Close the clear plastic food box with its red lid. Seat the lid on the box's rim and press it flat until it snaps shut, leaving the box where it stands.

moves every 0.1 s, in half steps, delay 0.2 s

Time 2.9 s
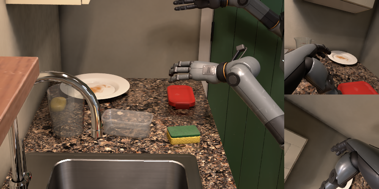C523 R545594708426497433434521572096t517487622i529606624m506607625r482607621e666642744 L544644627475564573596527509096t517518619i530385617m506382617r481383615e629675543

L503536561482506500500e464502532
L502520534490504499500e480500520
L501508512t500501500
hold
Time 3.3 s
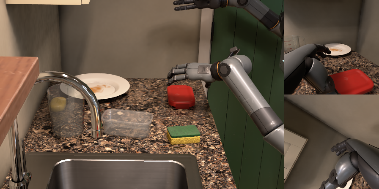C523 R545595708426497433434521572096t517487622i529606624m506607625r482607621e666642744 L544655644479575563596527499096t517522617i530384617m506383618r481383615e619675551

L500500498500500500500
L500500500
L495504511494500497500
L489510527483500490500e442484517
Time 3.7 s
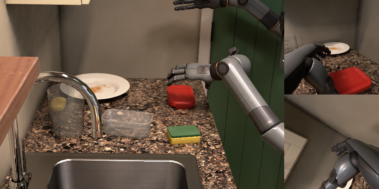C523 R545594708426497433434521572096t517487622i529606624m506607625r482607621e666642744 L544656646480576562596527498096t516523617i530384617m506383618r481383615e618675552

L483518538476500485500e404462515
L480522546472500485500e394450524
L478526548468500484500e405450539
L482530548470500484500e418450549
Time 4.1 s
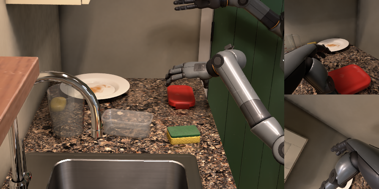C523 R545594708426497433434521572096t517487622i529606624m506607625r482607621e666642744 L543658650485583553598520495096t516523617i530384617m506383618r481383615e607671554

L487540539477500489500e436454527
L491550521487500494500e458462497
L495548507e476474483
L498538500e490486483
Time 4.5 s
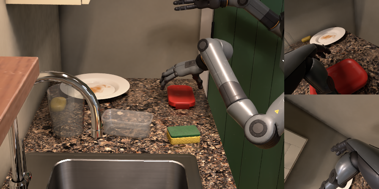C523 R545594708426497433434521572096t517487622i529606624m506607625r482607621e666642744 L539666660495594534599509492096t516523617i530384617m506383618r481383615e589661562

L502528498e496492485
L502524498e497492488
L500518500e497494494
hold
